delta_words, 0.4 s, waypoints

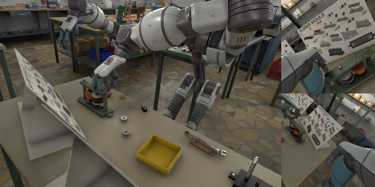R -396 310 1143, 0 100 -1, -37 -1 -93, 51, tips 21 22 153, 30 93 155, 6 94 154. L -129 402 746, 1 100 -2, 68 0 73, 5, tips 24 -40 133, 26 -77 135, 9 -54 93. Base. Camera 514, 3 47 88, 100 -7 0

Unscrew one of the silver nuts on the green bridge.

R down 1 tipaway 0 close 1t500500500i500500500m500500500 L left 2 near 1 tipaway 1 cw 39 open 1t500500500i500500500m500500500 B500500500
